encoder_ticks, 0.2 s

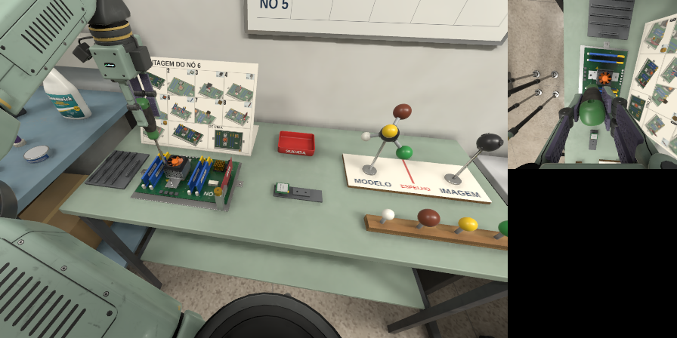R joints -83 112 70 81 69 112 -100, 628 320 263, 0 0 -100, 100 7 0, 32. Torso joints 599. Base. Head 9 46. Camera 236 12 530, 69 10 -72, 15 -99 0
1101,3323,2842,2974,2837,3323,908,32,599,0,0,2048,2146,2569

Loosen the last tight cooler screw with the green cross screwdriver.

1127,3316,2836,2951,2855,3338,1208,23,599,0,0,2048,2146,2569
